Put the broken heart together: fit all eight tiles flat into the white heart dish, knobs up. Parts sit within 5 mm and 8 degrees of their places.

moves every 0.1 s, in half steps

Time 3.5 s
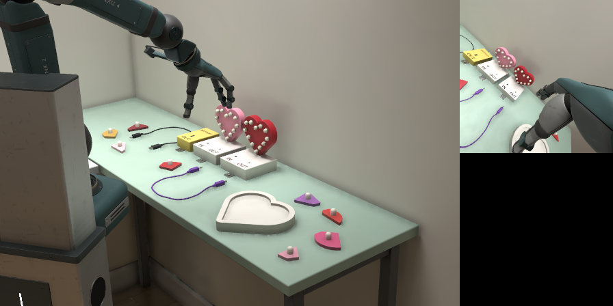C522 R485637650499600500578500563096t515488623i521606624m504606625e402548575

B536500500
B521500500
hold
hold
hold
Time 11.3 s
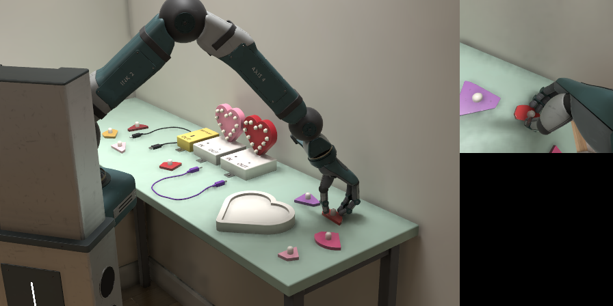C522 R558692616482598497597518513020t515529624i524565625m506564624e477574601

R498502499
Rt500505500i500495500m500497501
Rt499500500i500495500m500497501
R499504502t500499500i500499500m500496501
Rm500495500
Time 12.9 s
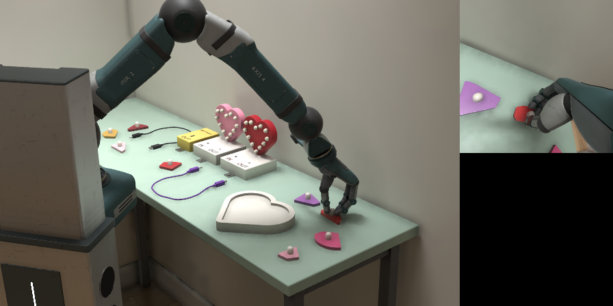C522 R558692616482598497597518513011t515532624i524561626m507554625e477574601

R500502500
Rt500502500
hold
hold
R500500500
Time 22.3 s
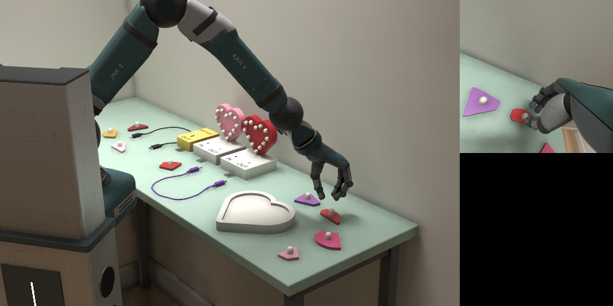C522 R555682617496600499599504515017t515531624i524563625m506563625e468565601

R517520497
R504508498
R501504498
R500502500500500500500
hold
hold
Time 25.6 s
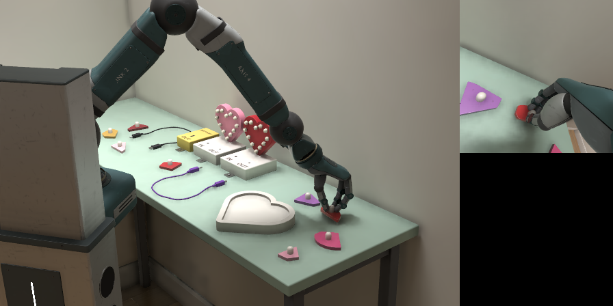C522 R556689617499600500599501514006t515536624i524556626m507558625e472569601

R500490500
hold
hold
hold
R497490500
R493478500500498500500
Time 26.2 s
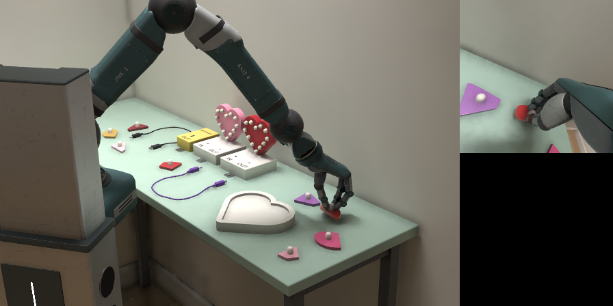C522 R556688617499600500599501514006t515536624i524556626m507558625e471568601

R473458503496492499500
R449444506493486500500
R421452508487480501500
R403472510484474501500
R399492512484472501500
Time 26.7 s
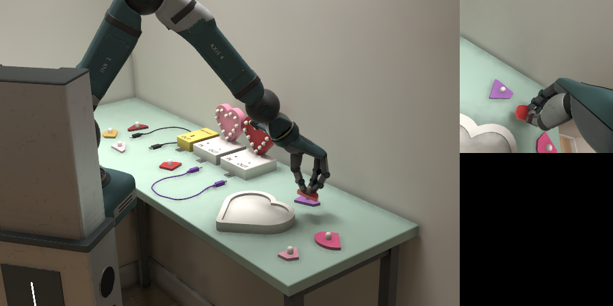C522 R543677618500600493596502526006t515536624i524556626m507558626e456558600

R406504512487474501500
R433518509490480500500
R461530507494488501500
R482528505
R495518504
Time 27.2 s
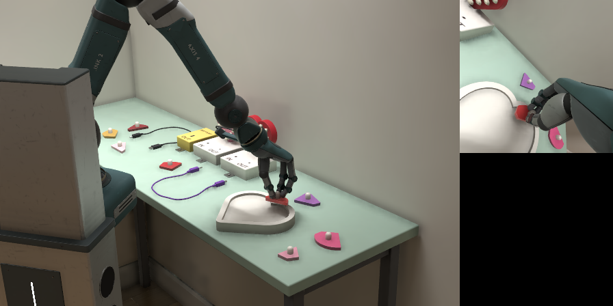C522 R524681619502599484590505543006t515536624i524556626m507558626e450555601

R499508502
R500504500
R500502500
R500502500
hold
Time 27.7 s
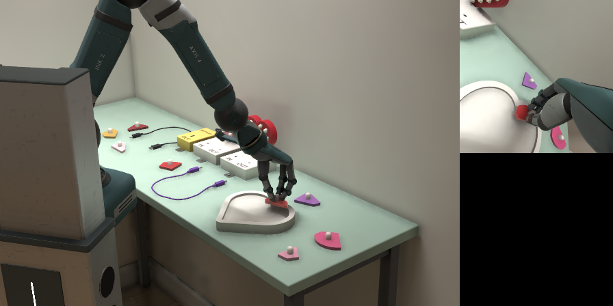C522 R524683620502599484590505543006t515536624i524556626m507558626e451555601

hold
hold
R499502502497498500500
R499504502497494500500
R500508500
R500512500
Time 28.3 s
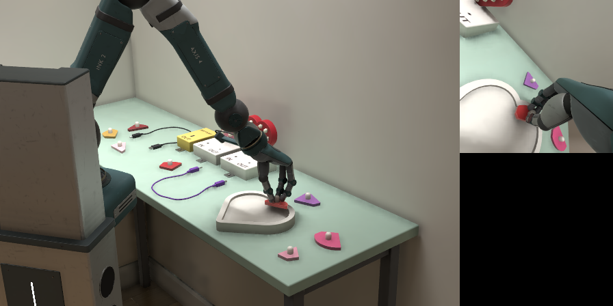C522 R524684620502598482589506545006t515536624i524556626m507558626e452556602

R500510500500500500500
R500508500
R500506500
R502504501t500503499
Rt500501500i500499500m500499500
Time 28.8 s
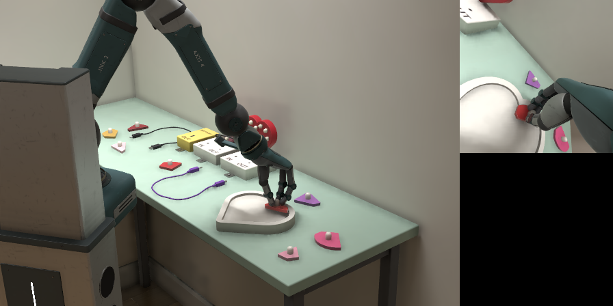C522 R524686620502598482589506545006t515535624i524556626m507558626e454557602

R500502500t500499500i500501500m500501500
Rt500497500i500503500m500503500
Ri500503500
hold
Ri500503500
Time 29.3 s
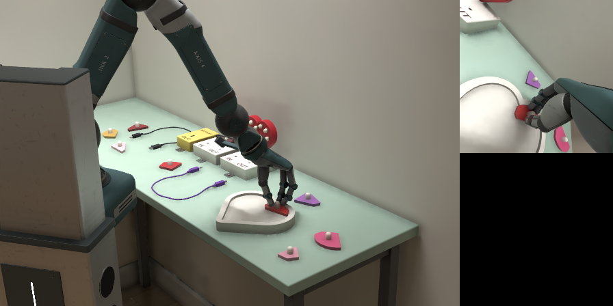C522 R524686620502598482589506545012t515532625i524559626m507561626e454557602

R501500498i500502500
R500500497t500501500
R498500496m500499500
R499500494
R500496497
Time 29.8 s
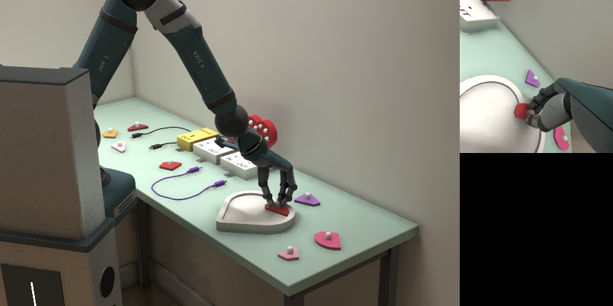C522 R524686619502598482589506545012t515533625i524561626m507560626e454557602

R501494498500500500500
R500494500
hold
hold
hold
R500492500t500498500i500502500m500502500
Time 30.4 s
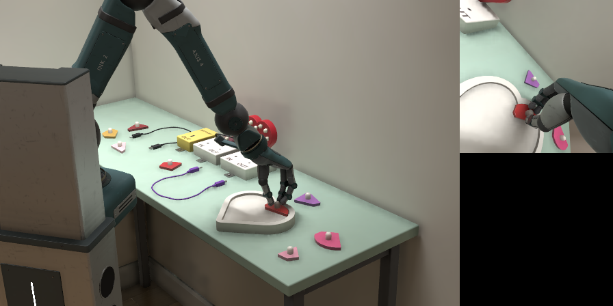C522 R524685619502598482589506545012t515533625i524561626m507560626e453557602

R500482500
R494472505500498500500
R484470516500496500500
R465480536502490501500
R446492557500486503500
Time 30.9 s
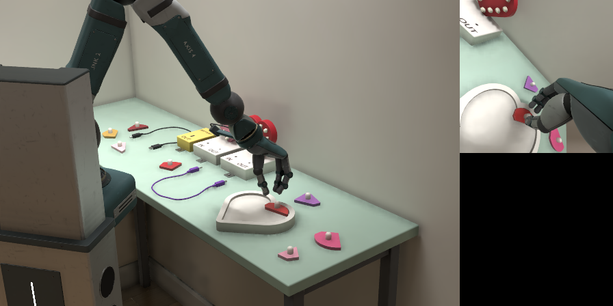C522 R520679623503598482587506548016t515531625i524563626m507562626e446553601

R434498571502482504500
R428500579503480502500
R426502582505478503500
R423500583504478505500
R423500583504478505500
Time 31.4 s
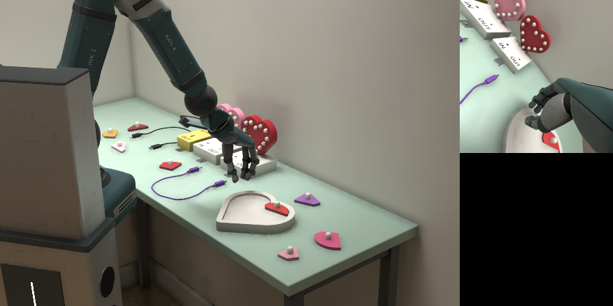C522 R503679641503599485578507563016t515531625i524563626m507562626e438551605

R423500586505478506500
R422500587505480506500
R419502588504478508500
R419502585503478507500
R421500586503478507500
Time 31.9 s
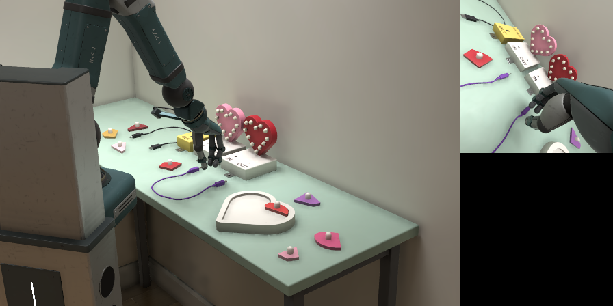C522 R481679664500599488561509579016t515531625i524563626m507562626e432551610

R421500586503478507500
R418500587503478507500
R419500585503480507500
R419500585503480507500
R418502587501478506500
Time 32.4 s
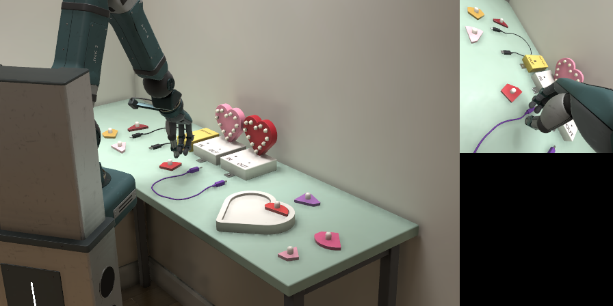C522 R463679684498599489545511588016t515531625i524563626m507562626e429552619

R418502587502478504500
R417500584502480504500
R417500584499480504500
R418500582499480504500
R417500584500480503500
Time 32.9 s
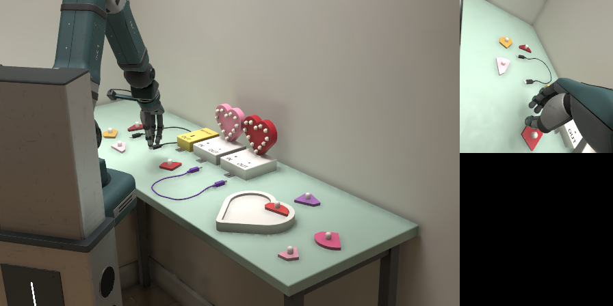C522 R442679706496599488527512596016t515531625i524563626m507562626e425556630

R418500582499480502500
R420500583500480500500
R420502583500480500500
R422506577500482500500
R437516563500484500500
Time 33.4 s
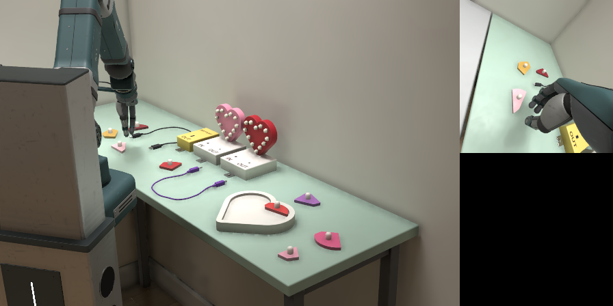C522 R420680730499599486506514599016t515531625i524563626m507562626e418564644

R454524546500488500500
R473524525500494500500
R489516509
R497508500
R498504499
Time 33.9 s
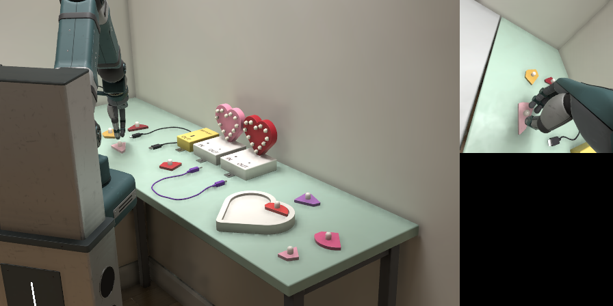C522 R413685736500599486501514599016t515531625i524563626m507562626e416569650

hold
hold
hold
R500504503
R498508506
R499510509
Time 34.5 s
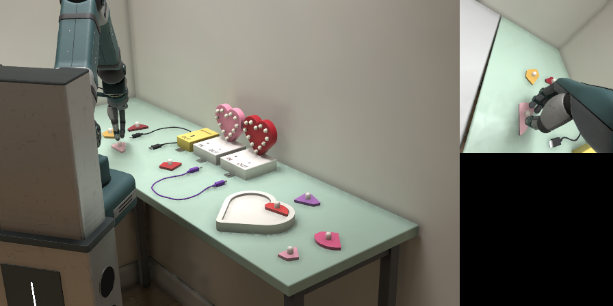C522 R413686737500599486501514599016t515531625i524563626m507562626e416570651

R498512506
R499518504
R499522502
R500518500
R500512500
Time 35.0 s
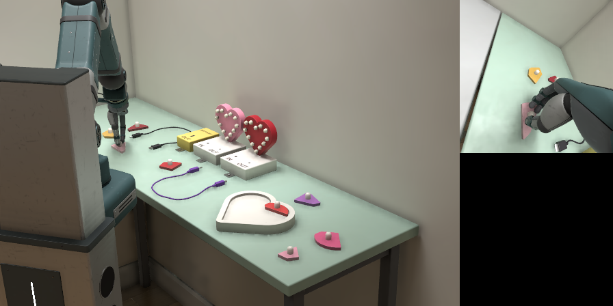C522 R413691738500599486501514599016t515531625i524563626m507562626e416573654

R500508500
R500506500
R501506498
hold
Ri500501500
hold
Rt500506500i500495500m500494500
R501502498i500496500
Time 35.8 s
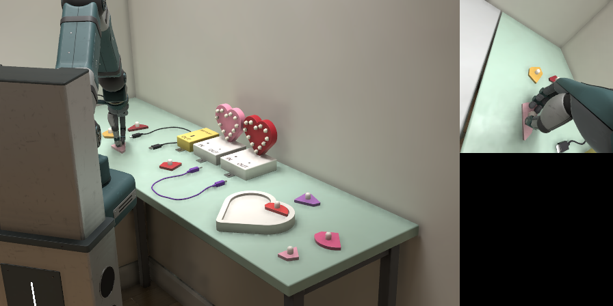C522 R413691738500599486501514599015t515532625i524562625m507562625e416573654

R501500498i500495500m500494500
Rt500500499i500495500m500499499
hold
Ri500495500
R500500500t500503500i499500500m500498500
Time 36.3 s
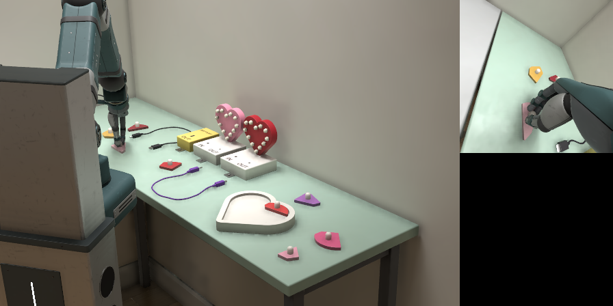C522 R413692738500599486501514599008t515533624i524554626m507558625e416573654

Rt500505499i499500499m500498499
hold
Rt500505499i500499500m500497499
hold
hold
hold
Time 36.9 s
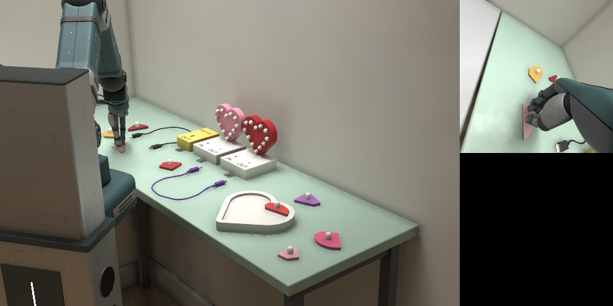C522 R413691738500599486501514599006t515534625i524554626m507558626e416573654

R500496500
R500490500
R500486500
R500486500
R500488500
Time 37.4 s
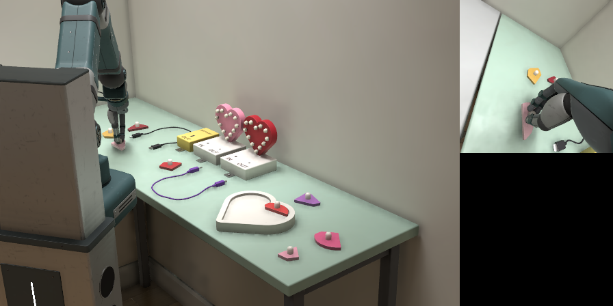C522 R413689738500599486501514599006t515534625i524554626m507558626e416572653

R500492500
hold
hold
hold
R501490498
R503478495500502500500
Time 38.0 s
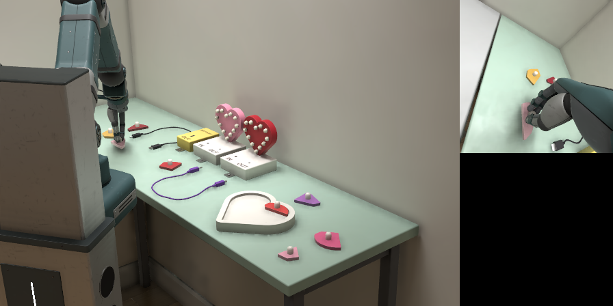C522 R413688738500599486501514599006t515534625i524554626m507558626e416571652

R517458480499510504500
R532442464497522508500
R552442443495534511500
R565458428492542514500
R570476420493548517500
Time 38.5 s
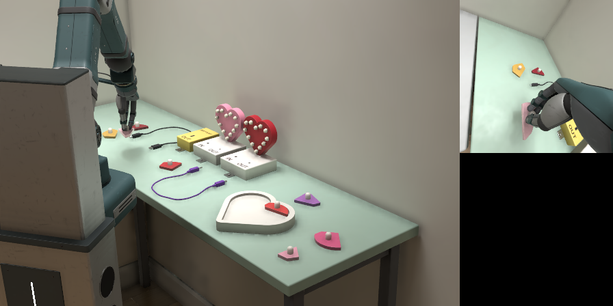C522 R421675728490598485519517597006t515534625i524554626m507558626e420561639

R574492418494550515500
R576500416492550514500
R577502414492550514500
R577502414494550513500
R577502414494552513500
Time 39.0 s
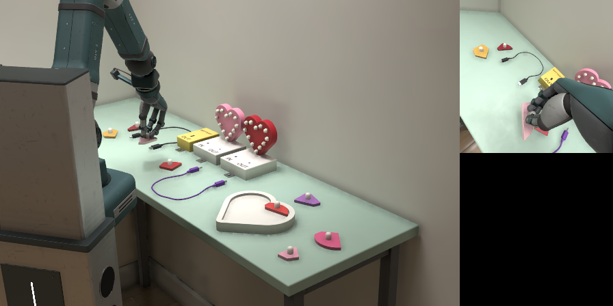C522 R441673704468594491561528574006t515534625i524554626m507558626e425554625

R577502414494552513500
R578502413495552511500
R578502413495552511500
R576502412495552511500
R576502412496552509500
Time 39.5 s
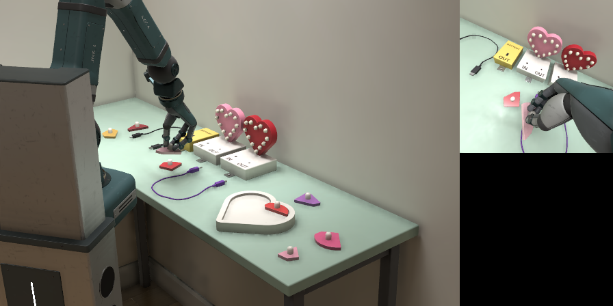C522 R458673684457590504583538540006t515534625i524554626m507558626e428551614

R577502410496552509500
R577502410496552509500
R576502409496552509500
R574502408497552508500
R574502408497552508500
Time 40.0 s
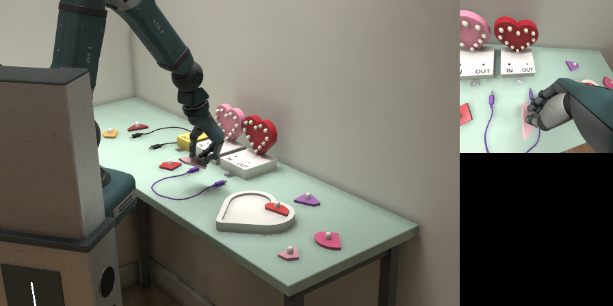C522 R478674659456586526587547490006t515535625i524554626m507558626e431550606

R574502408499552509500
R574502408499554509500
R572502407499554509500
R572500407499552509500
R571502408499552509500
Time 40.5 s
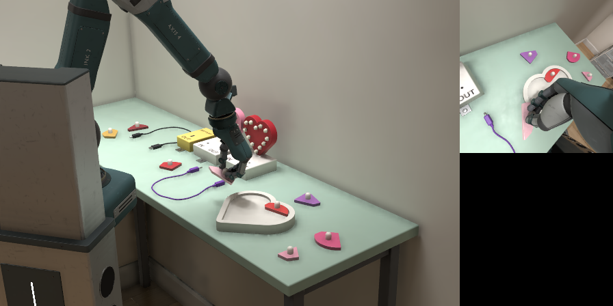C522 R497674637467583545568554450006t515535625i524554626m507558626e437550602

R571502408500554510500
R568502409501554508500
R566502412501552508500
R564504415501550508500
R558510424501546506500
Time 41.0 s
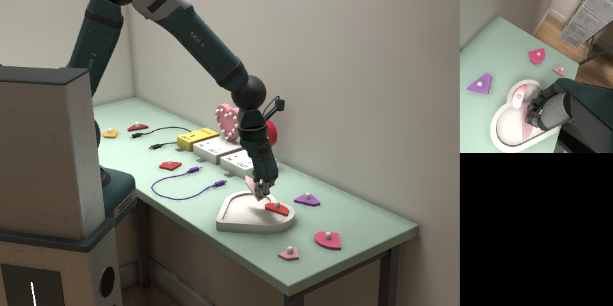C522 R514674616484581557535558427006t515535625i524554626m507558626e447554597

R542524447500534503500
R525534468500520503500
R513530485
R503518495500502500500
R500508500
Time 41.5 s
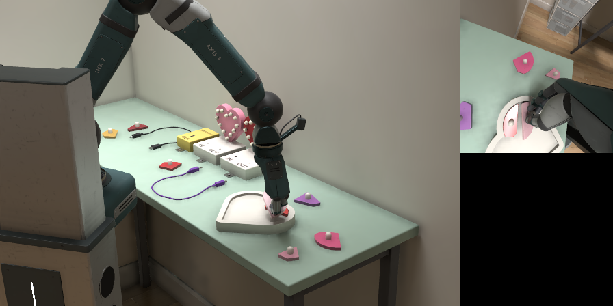C522 R523680606494580560516560421006t515535625i524554626m507558626e456557595

R500504500
hold
hold
hold
R502502501
R504506501
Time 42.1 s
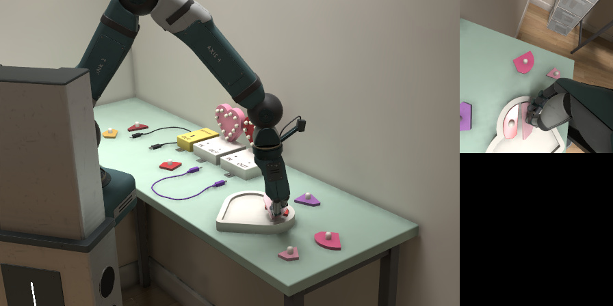C522 R523681606494580560516560421006t515535625i524554626m507558626e456558595

R504510501500500497500
R502510501
R500508500500500500500
R500508500
R500506500
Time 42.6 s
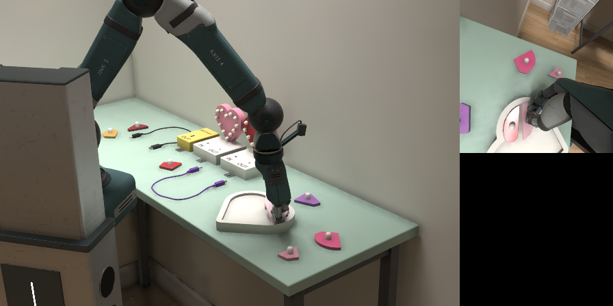C522 R523684606495580560517559421006t515534625i524554626m507558626e458559595

R499504502t500503499m499498499
Rt500501500i500499500m500499500
R500502500t500499500i500501500m500501500
Rt500497500i500504500m501504500
Rm500504500
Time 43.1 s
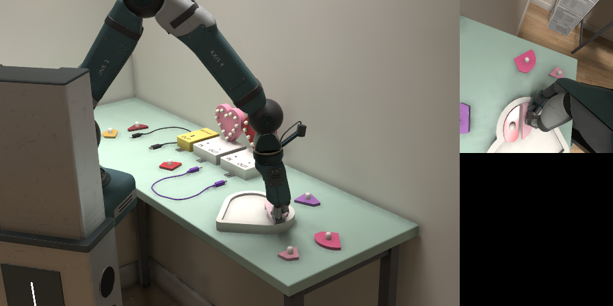C522 R523684607495580560517559421011t515532625i524556626m507560626e459559595

hold
Rt500501500i500504500
Rm500499500
hold
R499502504
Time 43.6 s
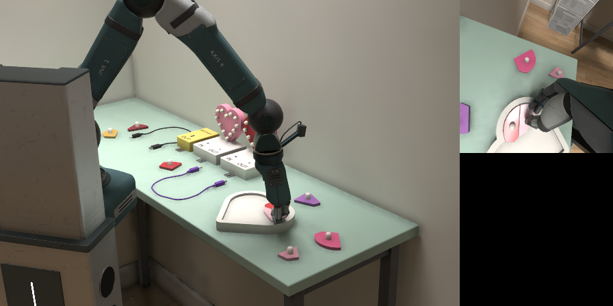C522 R523684607495580560517559421013t515532625i524561626m507561626e459559595

R497506508
R495506511
R495502511
R495498507
R499494502
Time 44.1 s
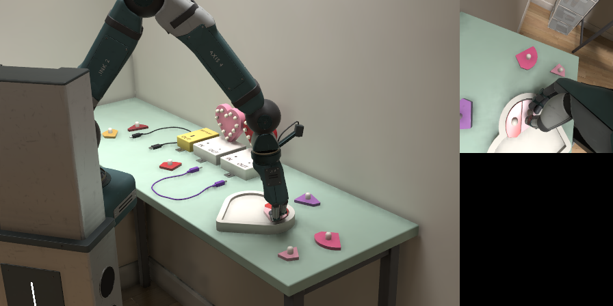C522 R522685609495580560517560421013t515532625i524561626m507561626e459559596

R500494500
hold
hold
R500492500t500499500i500502500m500502500
R500484500
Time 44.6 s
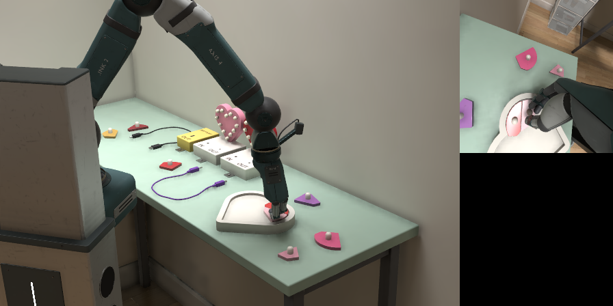C522 R522683609495580560517560421014t515532625i524562626m507562626e458558596

R502478501500498500500
R504478505500492497500
R512486514499476494500
R522494525498460489500
R530498538496444485500
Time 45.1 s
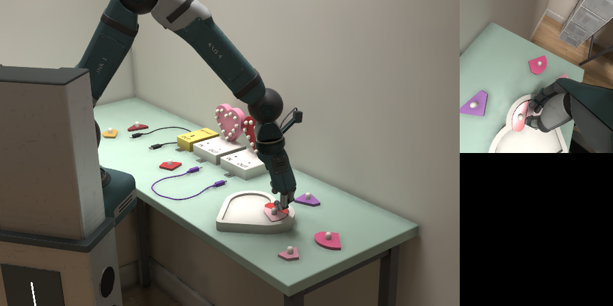C522 R525680612489581557533558425016t515531625i524563626m507563626e456558597

R534498546494432481500
R537500548492428480500
R537498548490430479500
R535498551489430478500
R534498553487430476500
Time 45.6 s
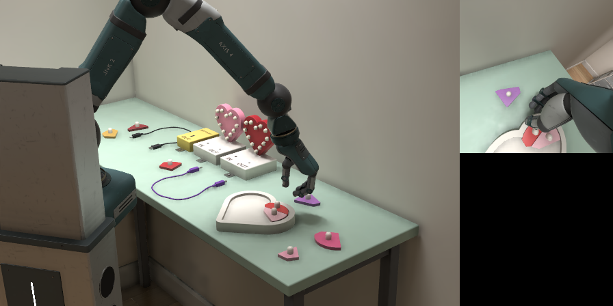C522 R535679625472590533586539466016t515531625i524563626m507563626e460560601

R534498553484430477500
R531498551483432476500
R529500549483434476500
R527504548482438477500
R521516539485452480500
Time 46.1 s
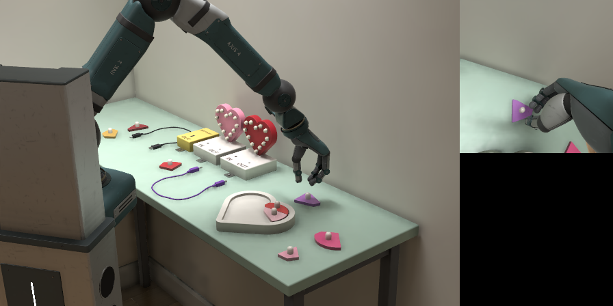C522 R544680636481598501596518520016t515531625i524563626m507563626e464563607

R515526527489466485500
R506522516494482491500
R503514507
R499506502500500500500
R500504500
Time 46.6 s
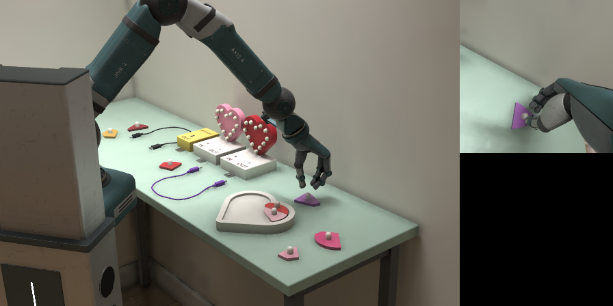C522 R545685639487599496594514530016t515531625i524563626m507563626e467566610

R500502500
hold
hold
R497512500
R496522499
R496526499
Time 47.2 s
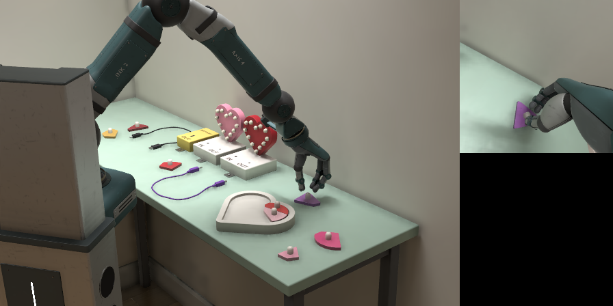C522 R545687639487599496594514530016t515531625i524563626m507563626e468567610

R497524500
R500516500
R500510500
hold
hold
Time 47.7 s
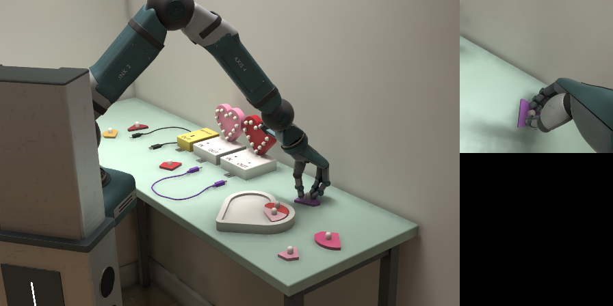C522 R544691639487599496594514530016t515531625i524563626m507563626e470569611

Rt500507500i500494500m500494500
R500500500
R500502500t500507499i500494499m500493499
Rt500501499i500494499m499499499
Rt500506498i500498499m499497498
hold
R500500500m500497499
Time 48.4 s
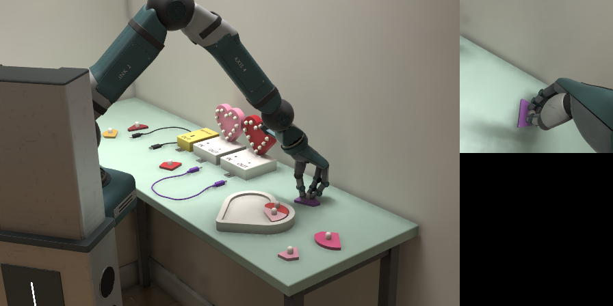C522 R544692639487599496594514530006t515536625i524557625m506558625e470569611

Ri499499500
hold
hold
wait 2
R500496500
R500492500
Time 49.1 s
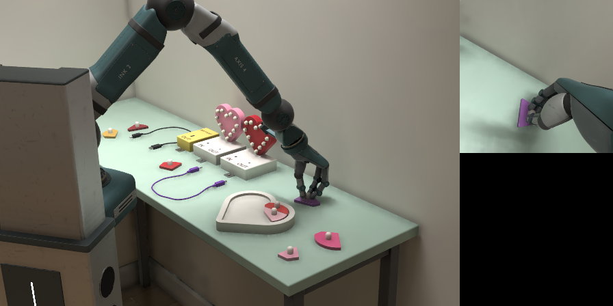C522 R544691639487599496594514530006t515536625i524557626m506558626e470569611

R500486500
R500480500
R498460496500504503500
R494442491504510505500
R487436481508524510500
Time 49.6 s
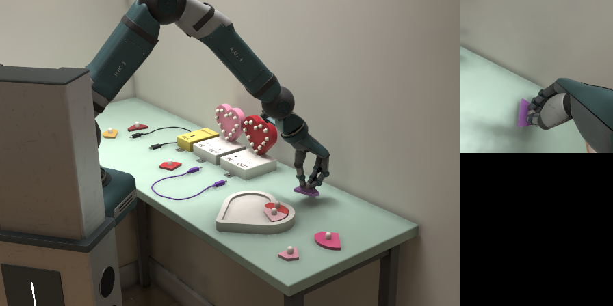C522 R544682638485599498595515527006t515536625i524557626m506558626e465565609

R479442471512538518500
R474462464514550522500
R470484462514554522500
R471498461514554522500
R471500461512556521500
